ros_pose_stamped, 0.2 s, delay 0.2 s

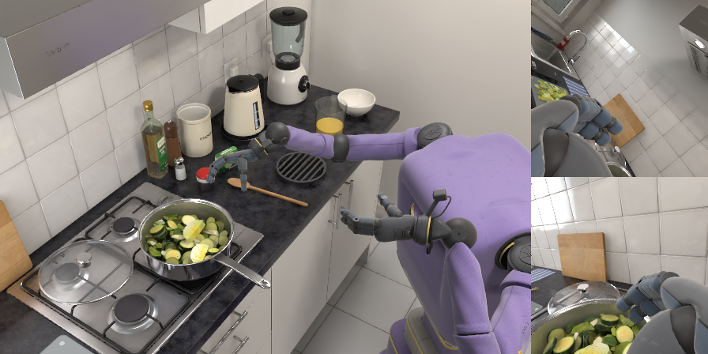R 701 -256 1133, 42 63 -65, 87 -48 9, 83, tips 17 -11 104, 26 91 107, 7 91 107. L 450 141 1335, 38 -92 -7, -92 -38 7, 83, tips 17 11 104, 26 -92 107, 7 -92 107. Camera 849 1027 2173, -15 -77 -62, -98 20 -1
right_pose: {position: {x: 0.7012, y: -0.2562, z: 1.1333}, orientation: {x: -0.774, y: -0.477, z: -0.379, w: 0.174}}
right_gripper: {position: 0.0826}
right_thumb: {thumb_x: 0.0167, thumb_y: -0.0108, thumb_z: 0.1042}
right_index: {index_x: 0.0263, index_y: 0.0914, index_z: 0.1068}
right_middle: {middle_x: 0.0072, middle_y: 0.0914, middle_z: 0.1068}
left_pose: {position: {x: 0.4500, y: 0.1410, z: 1.3347}, orientation: {x: 0.622, y: -0.387, z: 0.552, w: 0.398}}
left_gripper: {position: 0.0826}
left_thumb: {thumb_x: 0.0167, thumb_y: 0.0108, thumb_z: 0.1042}
left_index: {index_x: 0.0263, index_y: -0.0917, index_z: 0.1066}
left_middle: {middle_x: 0.0072, middle_y: -0.0918, middle_z: 0.1066}

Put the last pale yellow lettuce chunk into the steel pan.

finished: true
